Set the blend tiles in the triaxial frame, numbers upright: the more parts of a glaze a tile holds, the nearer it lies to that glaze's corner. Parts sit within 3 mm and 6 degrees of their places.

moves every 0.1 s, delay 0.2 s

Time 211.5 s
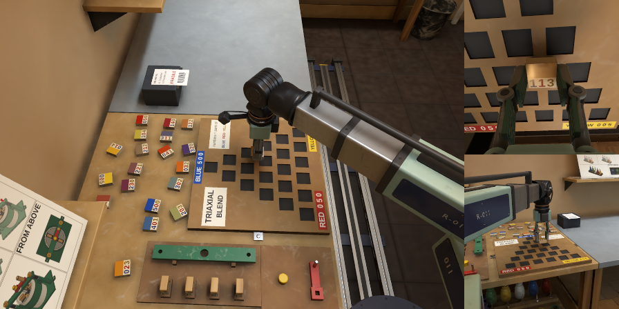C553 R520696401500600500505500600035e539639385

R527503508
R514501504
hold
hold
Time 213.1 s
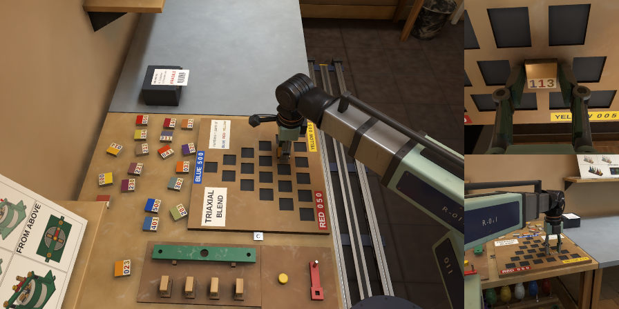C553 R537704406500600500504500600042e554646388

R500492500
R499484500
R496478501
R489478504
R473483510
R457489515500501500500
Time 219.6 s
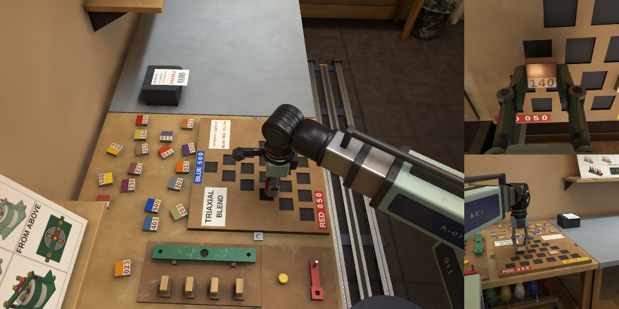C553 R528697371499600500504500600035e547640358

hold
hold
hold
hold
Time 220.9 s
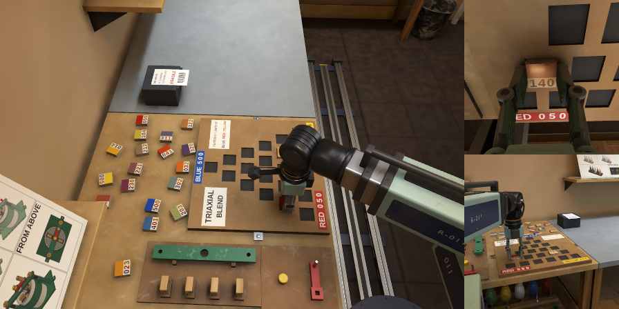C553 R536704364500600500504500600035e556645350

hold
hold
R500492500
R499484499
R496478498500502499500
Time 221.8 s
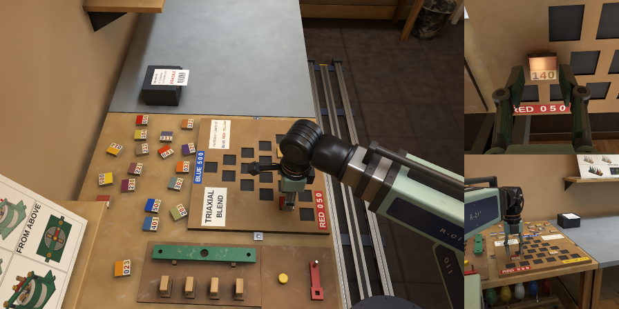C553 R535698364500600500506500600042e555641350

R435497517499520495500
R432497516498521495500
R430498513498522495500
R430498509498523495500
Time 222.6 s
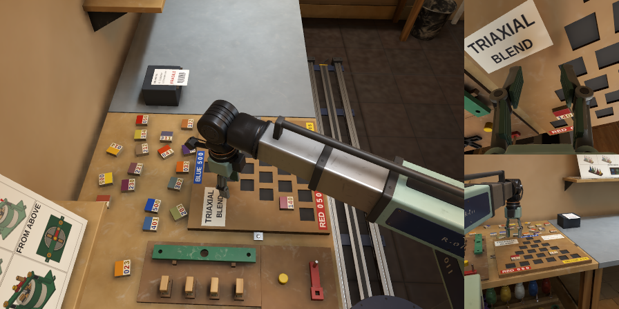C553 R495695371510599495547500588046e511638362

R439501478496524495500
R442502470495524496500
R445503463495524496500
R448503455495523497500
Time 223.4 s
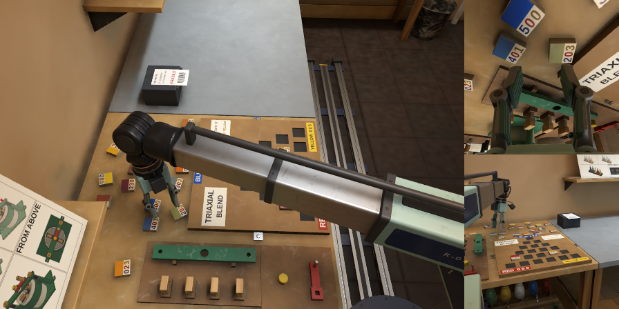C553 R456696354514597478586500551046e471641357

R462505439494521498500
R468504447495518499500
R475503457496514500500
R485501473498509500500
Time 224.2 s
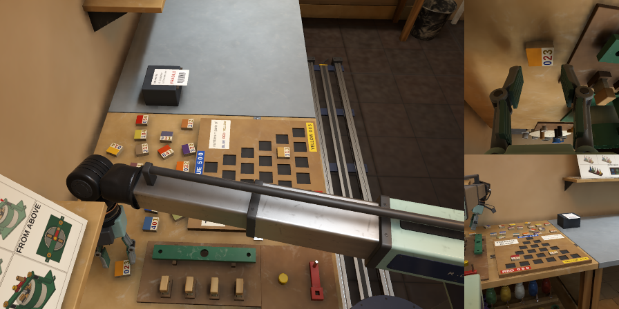C553 R435698323506594465599499515046e456644337

R500511500
R500521500
R500524500
R500519500
R500510500
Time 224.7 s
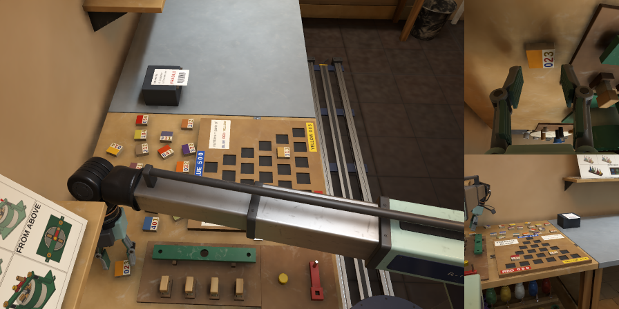C553 R435701323505593465599500515046e456647337

hold
hold
R500501500500500500481
hold
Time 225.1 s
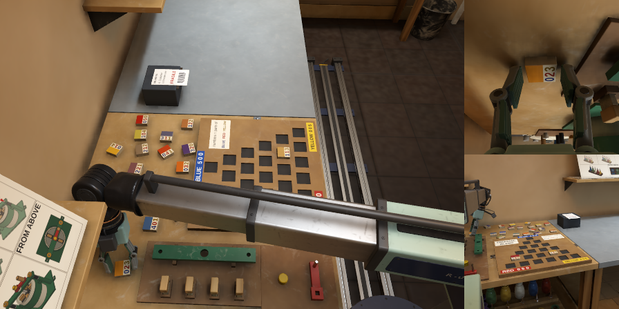C553 R435706323505593465599500515046e456651337

R500500500
hold
hold
hold
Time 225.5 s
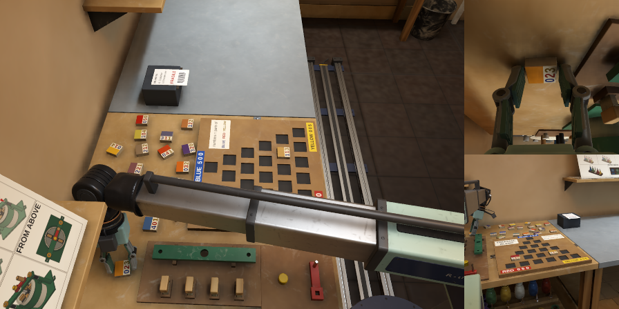C553 R435706323505593465599500515035e456651337

R500500500500500500491
hold
hold
R500489500
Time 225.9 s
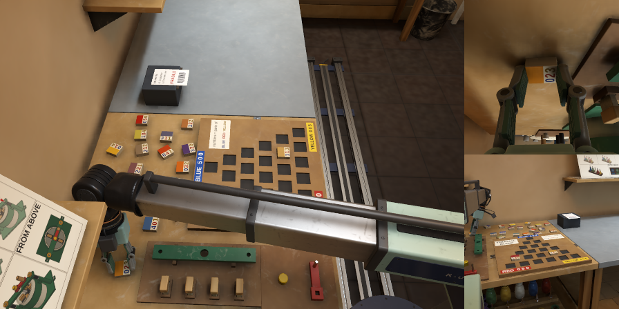C553 R435706323506593465599500515035e456651337

R501479500
R504469503
R510468507499501500500
R523476516
R537486525499502500500
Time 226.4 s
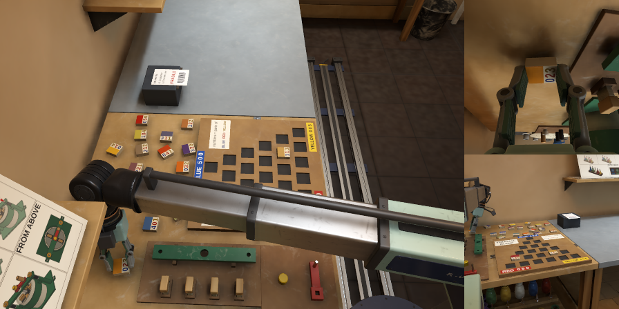C553 R435701323506594465599500515035e457647337

R549494533500502500500
R556497538500503500500
R559498539
R560498540500503500500
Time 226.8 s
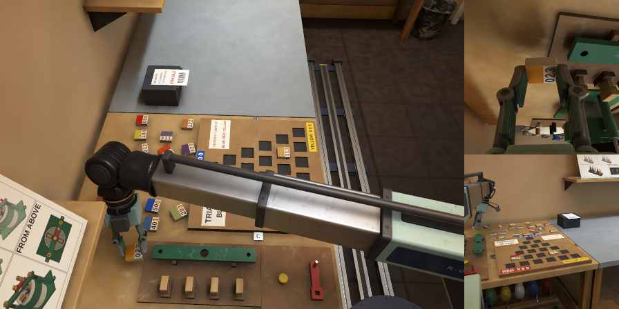C553 R445694330505593464599500513035e467641344

R560498540
R560499540501503500500
R559499540
R559500540501503499500
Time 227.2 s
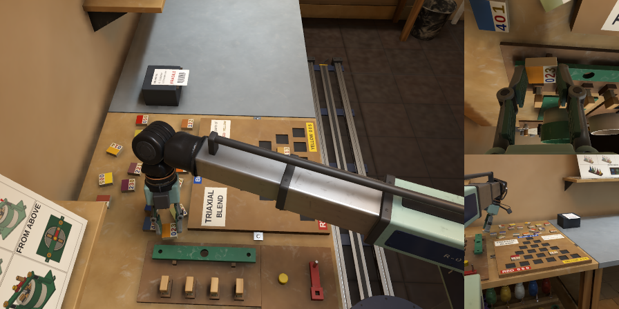C553 R465694343503593464600500510035e487641354

R559500541500503499500
R560500540
R560501540500502500500
R560502540500502500500
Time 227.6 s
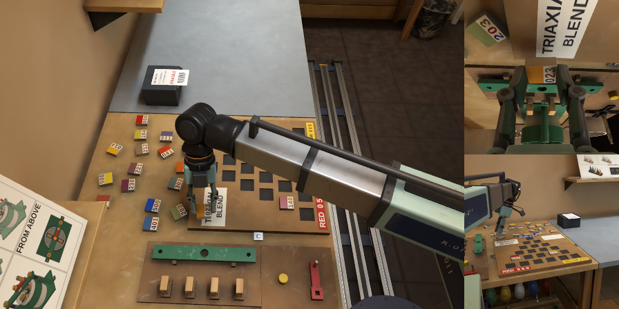C553 R485694356502593464600500506035e506640365

R559503540500503500500
R559503540500503499500
R559503540501503499500
R559503540
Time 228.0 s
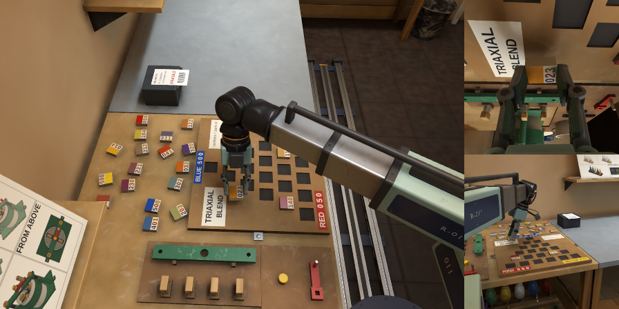C553 R505694369501593464600501504035e525641376

R560504540501502500500
R560504540500503500500
R560505540
R558505539500503499500
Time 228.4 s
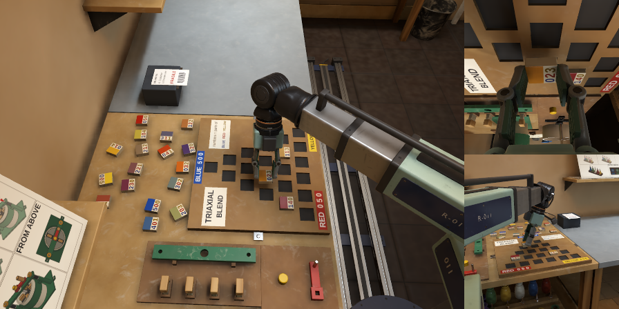C553 R524695383500593464600500501035e542642386

R550504535
R540503528
R525502517501501499500
hold
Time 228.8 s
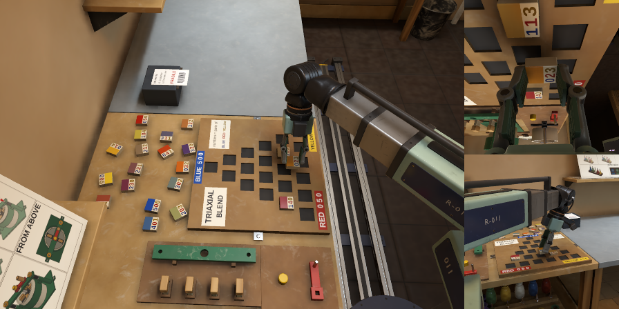C553 R544697395499593464600501497035e560643396

R504501502
R501500501500500500500
R500500501
hold
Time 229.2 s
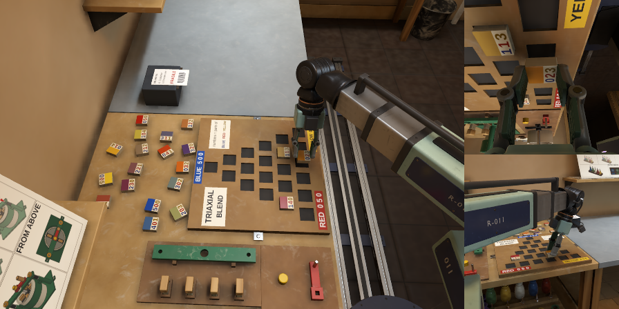C553 R550697400499593464600500496035e565643399

R499504500
R500512500
R500517500
R500517500
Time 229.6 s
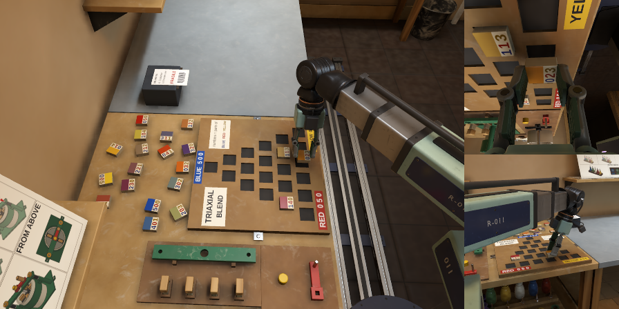C553 R550698400499593464600500496035e565644400

R500512500
hold
R500503500500500500510
R500501500500500500504
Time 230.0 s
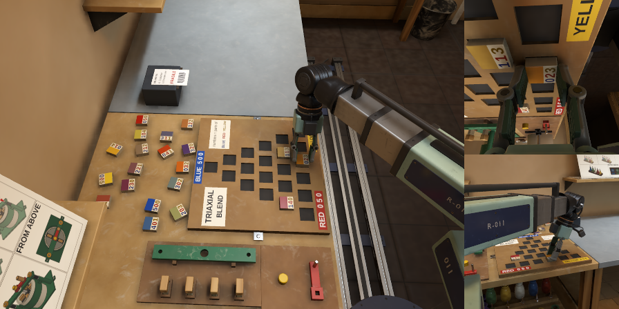C553 R550703400499593464600500496035e565648400

hold
hold
hold
hold
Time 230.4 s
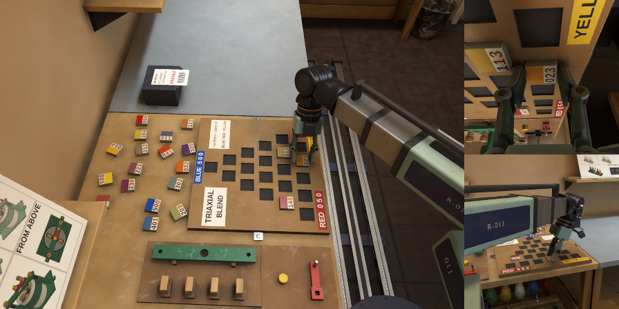C553 R550703400499593464600500496039e565649400

R500492500
R499484500
R495478499
R488478497501500500507
R472483493502500500500
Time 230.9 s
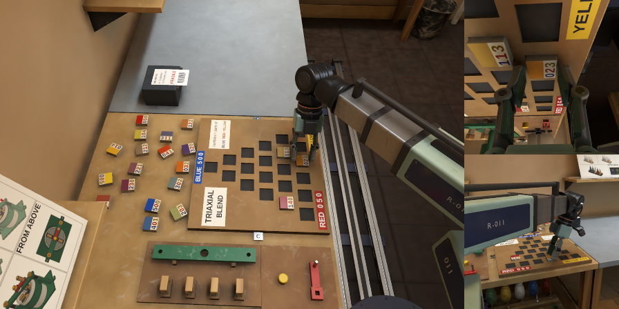C553 R550701400499593464600500496039e565647400

R456489489504499500500
R442494485504499500500
R434496483505499500500
R431497482505500500500
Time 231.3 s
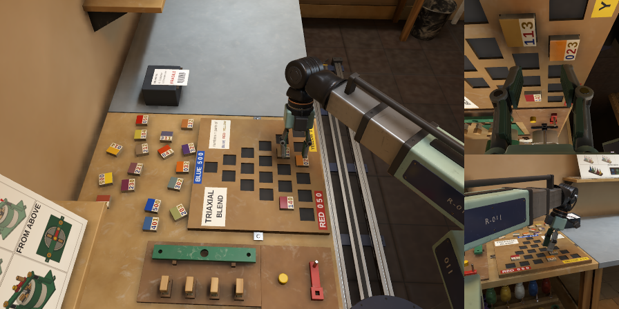C553 R540695398499594467600500497046e558642398

R429497482505500500500
R429497482505500500500
R429497482505499501500
R429498482506499501500
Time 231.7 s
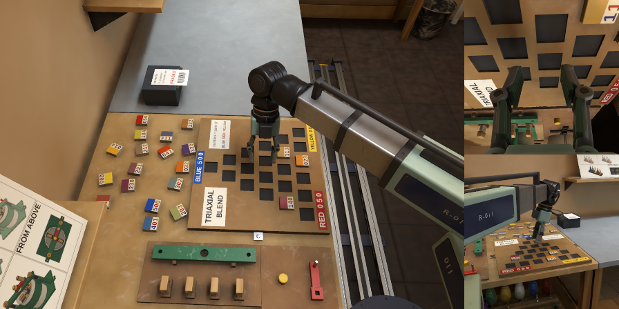C553 R517694392500596472600499498046e538640391

R430498482506499501500
R429499482506500501500
R429499482505500500500
R429500483505499500500
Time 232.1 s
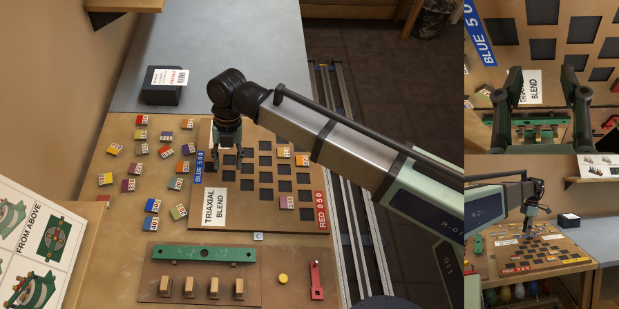C553 R494693386500598479600500499046e517638384

R429500483505499500500
R430501483505499501500
R430501482505500501500
R429502482505499501500
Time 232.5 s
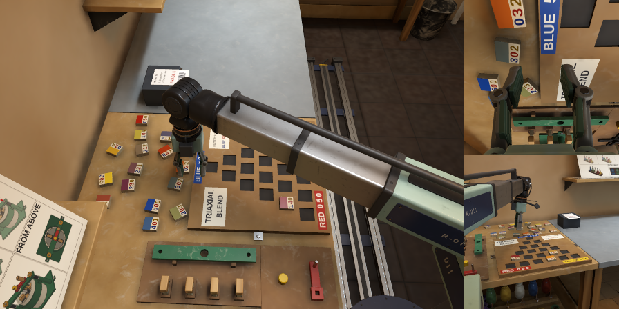C553 R470693381501599485600499499046e495637378

R429502482506499500500
R429503482506499500500
R429503482506499501500
R429504482505499501500
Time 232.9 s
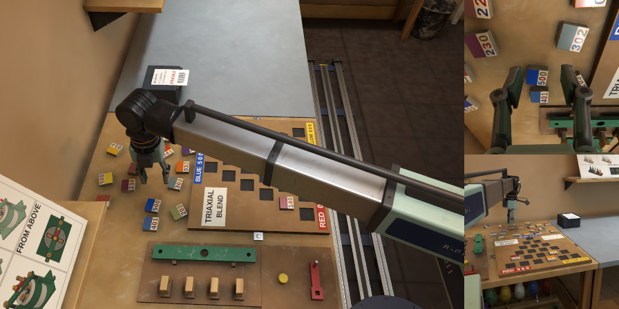C553 R447694375501600491600499500046e472637371

R431504482505500501500
R440503485505500500500
R452503487
R470501493
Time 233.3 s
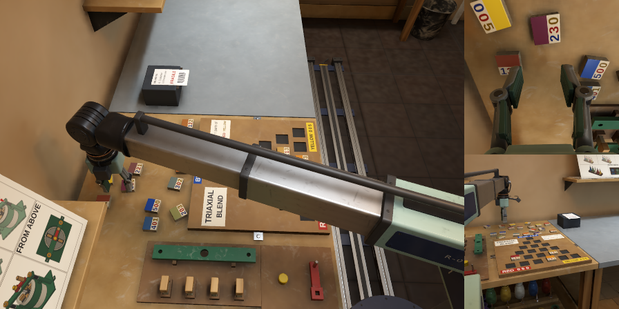C553 R424695369500600497600500501046e450638363

R485501496501500501500
hold
hold
hold
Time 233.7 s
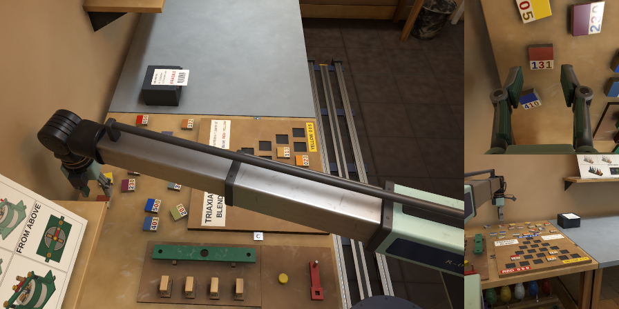C553 R413696367500600500600500501046e437639359

R500512501
R500523501
R500528501
R500524500
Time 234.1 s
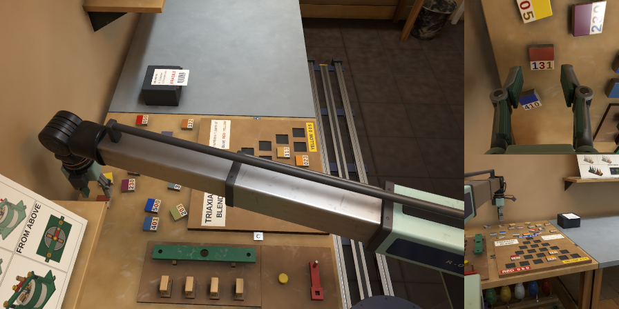C553 R414697366500600500600500501046e437639359

R501517500
R501514500
hold
R500505500
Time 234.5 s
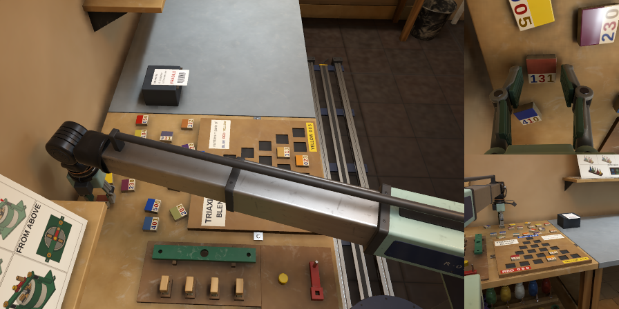C553 R414705367500600500600500501046e437647359

hold
R500500500500500500481
hold
hold
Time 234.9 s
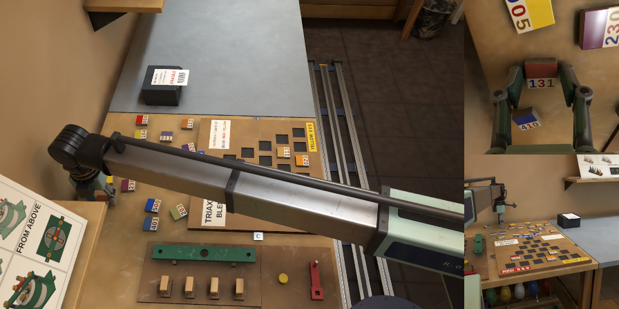C553 R414707367500600500600500501046e438649359

hold
hold
hold
R500489500500500500491
R500478500
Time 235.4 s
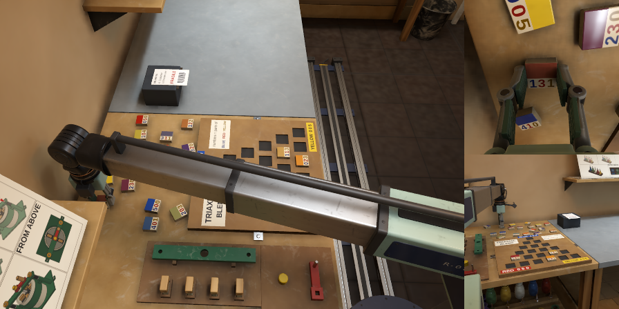C553 R414707367500600500600500501035e438649359

R505469500500498500500
R512469501500496500500
R527477503500490500500
R543486505500485500500
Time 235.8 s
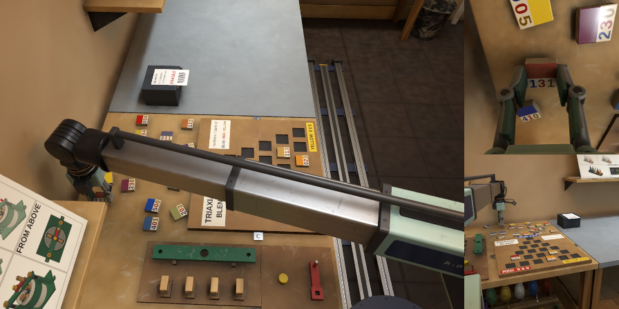C553 R414701367500600500600500501035e438644359

R558494506500480500500
R565497506500477500500
R568497506500475499500
R569497507500475499500
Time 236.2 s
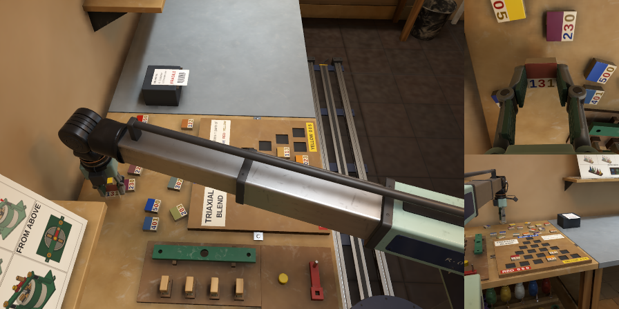C553 R426695368500600500599500516035e450638360

R569498507500475499500
R570499506500475500500
R570499507500475500500
R570500506500475500500
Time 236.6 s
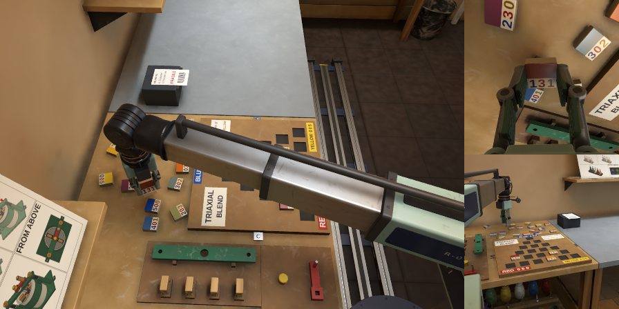C553 R448694370500600500590500543035e472638361

R569500507500475499500
R569501507500475499500
R569502507500476499500
R570502507500476500500
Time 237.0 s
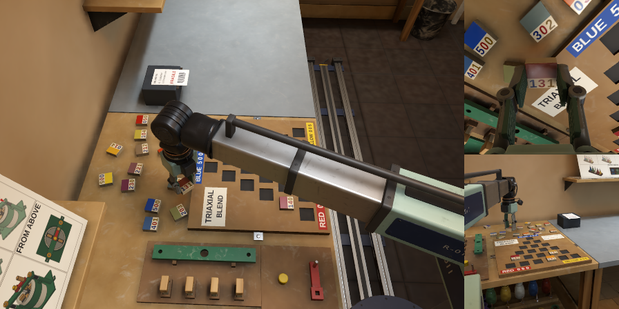C553 R472694372500600500574501567035e495638362

R570503507500475500500
R570504506501475500500
R569504507501475499500
R569505506501475499500
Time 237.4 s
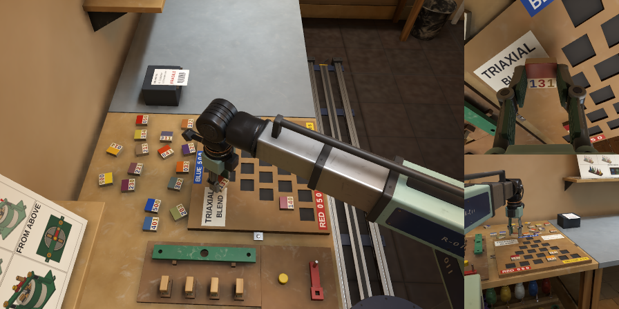C553 R495695374500600500553501585035e517638362

R569505507500475499500
R568506507500476500500
R560505506500479500500
R548504504500483500500
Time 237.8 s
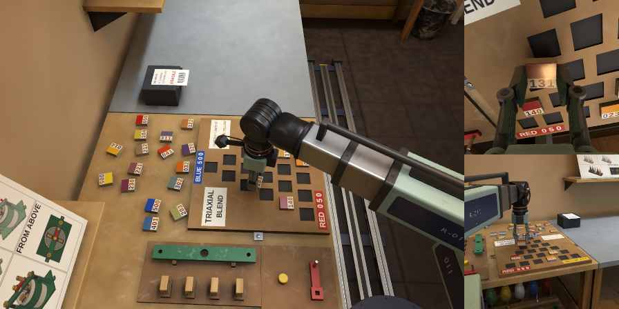C553 R518697376500600500526500597035e539640362

R529502502500489499500
R514501501
hold
hold
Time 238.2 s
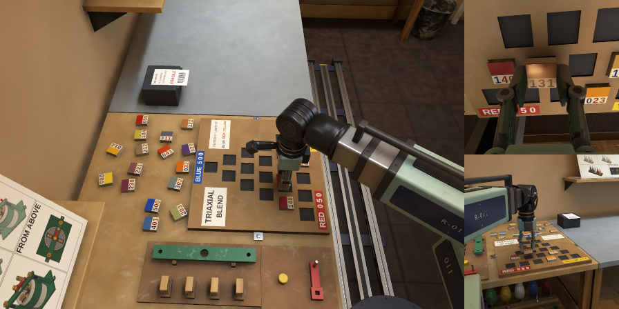C553 R535698378499600500505500600035e555641362

hold
R500508500
R501516500
R501518500
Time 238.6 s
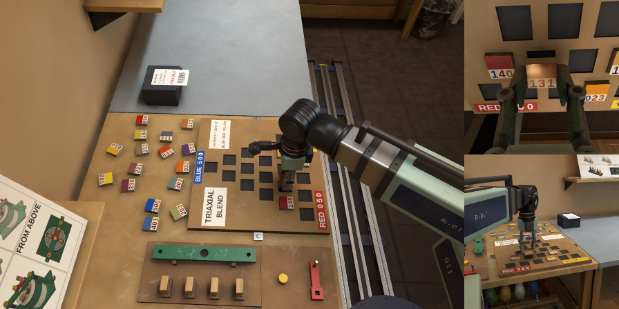C553 R536698378500600500504500600035e555641362

R500515500
R500509500
R500504500500500500510
R500501500500500500507
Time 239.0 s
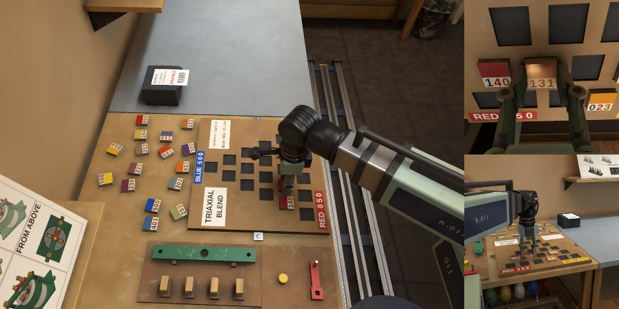C553 R536704378500600500504500600035e555645362

hold
hold
hold
hold
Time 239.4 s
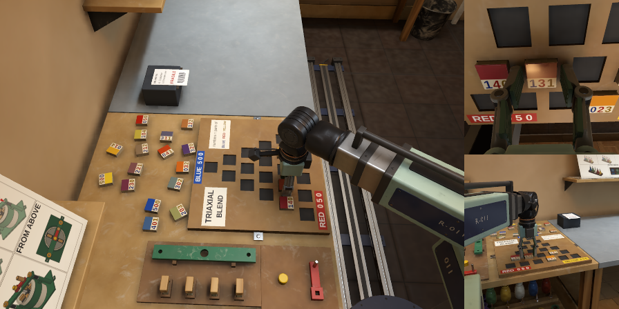C553 R536704378500600500504500600042e555646362

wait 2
R500493500
R499485500
R495478500
R488477500
R473483500500499500500
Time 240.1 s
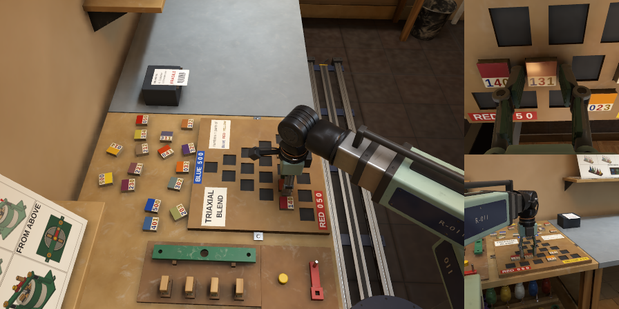C553 R536702378500600500504500600042e555644362

R458490501
R444496501500498500500
R436497501500498500500
R433498500500497500500
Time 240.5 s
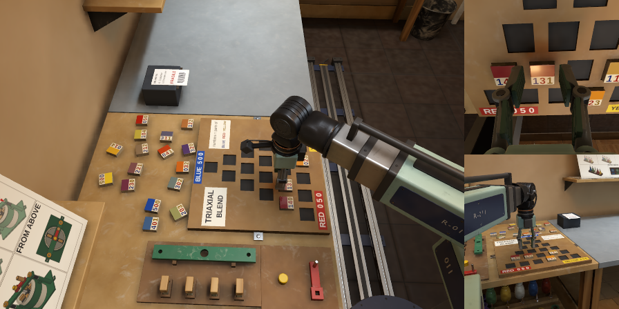C553 R529696378500600500503500600042e549639363

R432498500500497501500
R433499500500497501500
R432499500
R432500501500498500500
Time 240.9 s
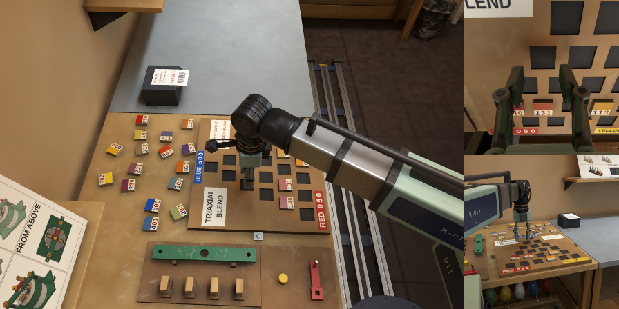C553 R508695378501600500500500600042e528639365

R432500501500498500500
R432501501500497500500
R433502500500497501500
R432503500
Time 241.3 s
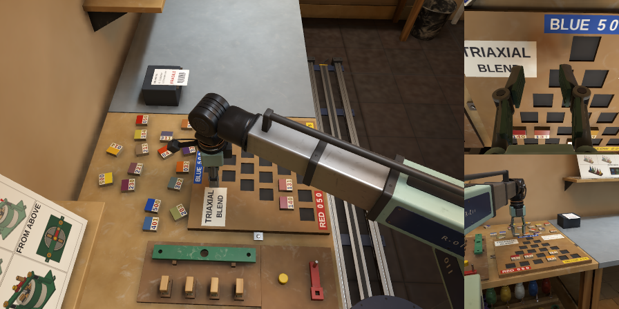C553 R485695379501600500498500600042e507638367

R432504500500498501500
R432505501500498500500
R432506500500497500500
R433506501500497500500
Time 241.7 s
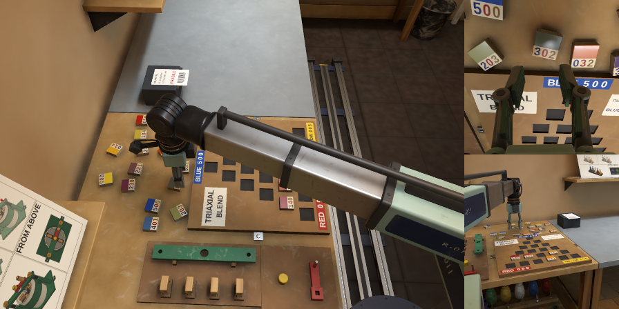C553 R463696379500600500495500600042e485639368

R434506500500497501500
R442505500
R454505500
R472503500500499500500
